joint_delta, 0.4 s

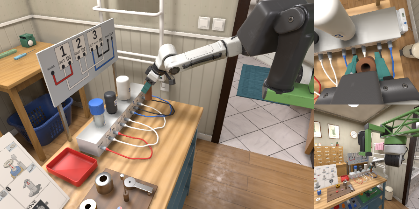R joints 71 84 -107 99 62 -50 40, 923 -257 135, 50 0 -87, 0 -100 0, 39. Torso joints 454. Base. Camera 519 604 712, 30 -75 -58, -93 -37 0

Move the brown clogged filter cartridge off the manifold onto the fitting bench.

R487473481524439491558494 B500500500
